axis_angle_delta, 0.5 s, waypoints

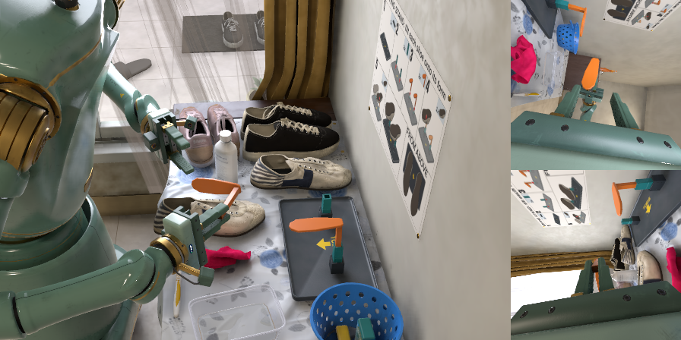R 457 -109 213, 58 82 -3, 12 -12 -99, 10. L 359 65 208, 60 -79 5, -7 1 100, 55. Base. Camera 587 -969 1028, -6 77 -63, 100 8 0

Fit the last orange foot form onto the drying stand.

right position: -0.7 -1.1 0.4; rotation: 0.93 0.32 -0.16 7.2; gripper: 0.0
left position: 3.8 -5.1 0.4; rotation: -0.28 0.94 0.17 0.5
base: 0.0 0.0 0.0
